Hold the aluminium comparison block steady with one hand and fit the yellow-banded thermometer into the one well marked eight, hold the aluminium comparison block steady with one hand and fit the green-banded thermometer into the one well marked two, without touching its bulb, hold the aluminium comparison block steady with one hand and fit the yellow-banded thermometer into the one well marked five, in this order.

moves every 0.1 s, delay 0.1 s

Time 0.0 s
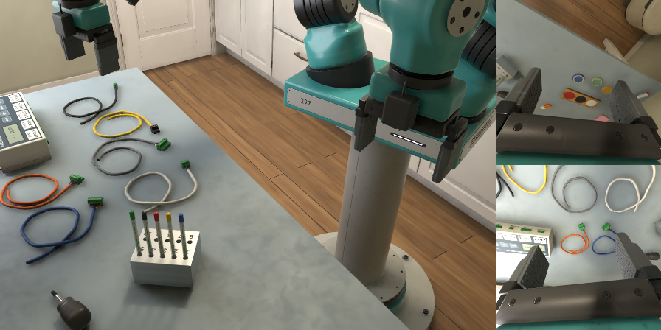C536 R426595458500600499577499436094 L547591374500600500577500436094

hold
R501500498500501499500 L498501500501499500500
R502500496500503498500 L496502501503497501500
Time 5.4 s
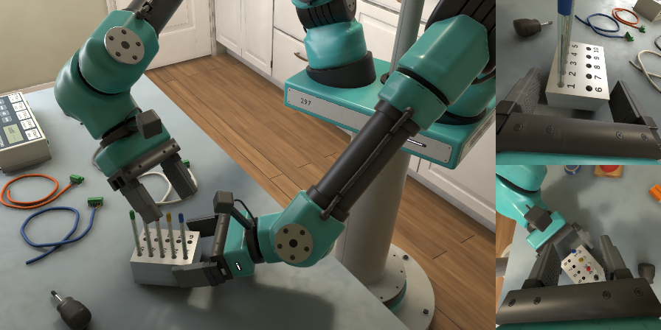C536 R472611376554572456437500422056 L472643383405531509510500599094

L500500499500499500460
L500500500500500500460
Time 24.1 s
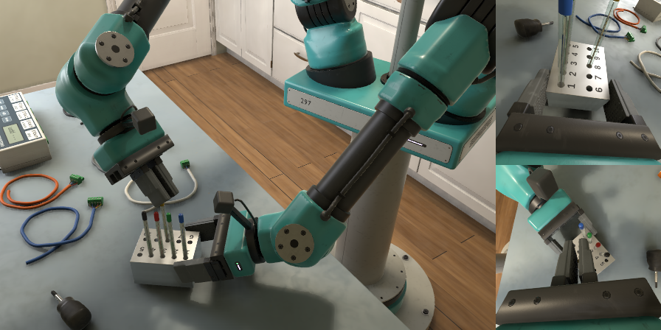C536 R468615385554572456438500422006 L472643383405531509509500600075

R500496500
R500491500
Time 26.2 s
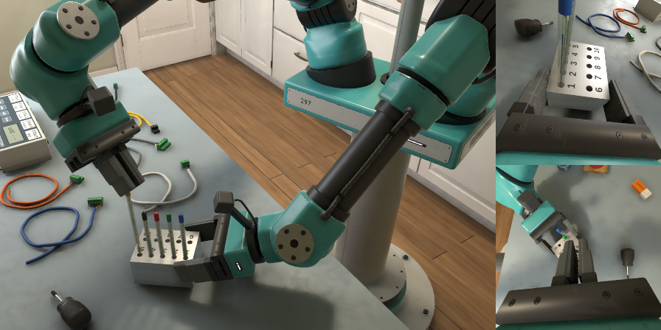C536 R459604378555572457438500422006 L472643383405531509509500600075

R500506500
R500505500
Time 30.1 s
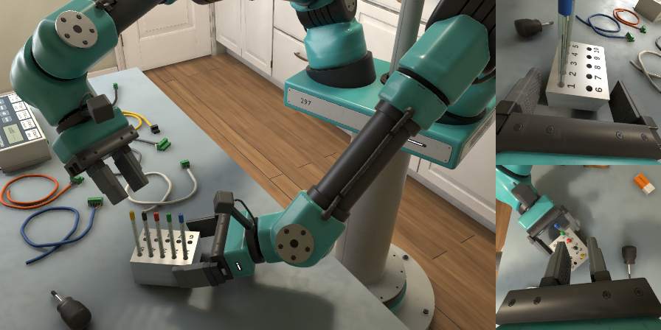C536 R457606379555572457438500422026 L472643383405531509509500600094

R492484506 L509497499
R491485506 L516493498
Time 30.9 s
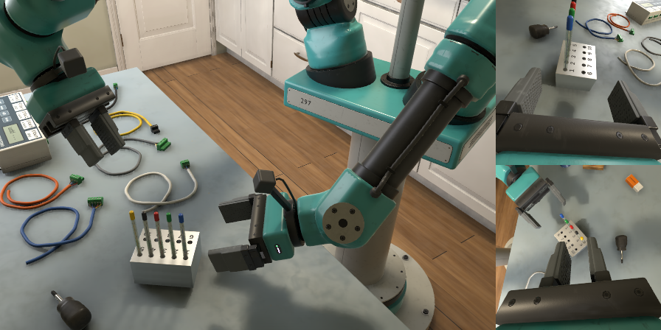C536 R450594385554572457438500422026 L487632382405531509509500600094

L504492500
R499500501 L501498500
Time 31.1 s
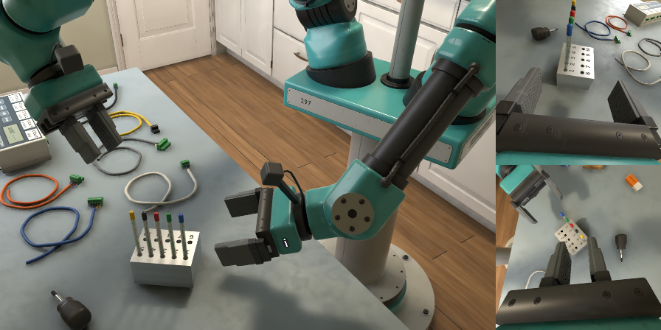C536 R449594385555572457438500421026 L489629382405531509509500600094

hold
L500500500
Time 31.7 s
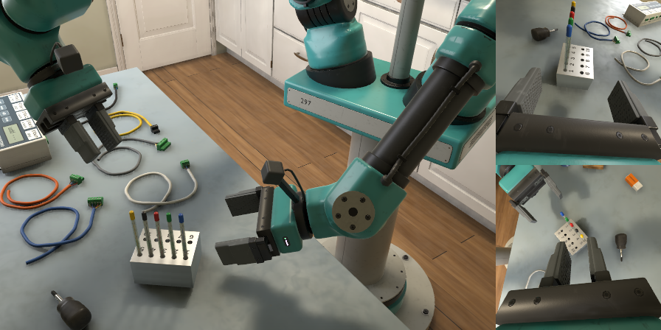C536 R449594385555572457438500422026 L489629382405531509509500600094

hold
hold
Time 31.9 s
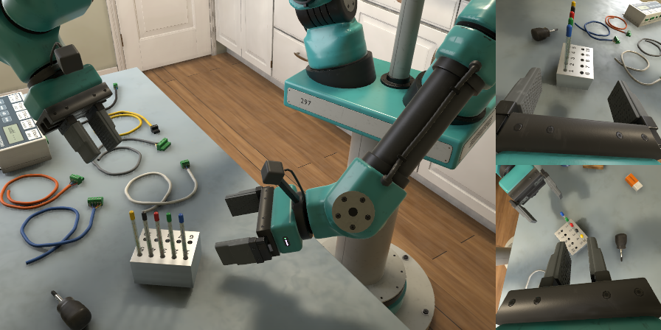C536 R449594385555572457438500422026 L489629382405531509509500600094

hold
hold
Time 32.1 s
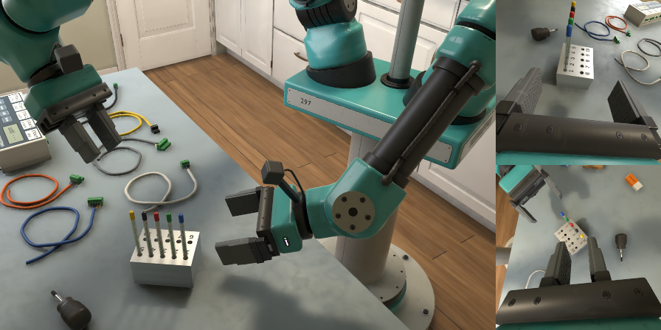C536 R449594385555572457438500422026 L489629382405531509509500600094

done
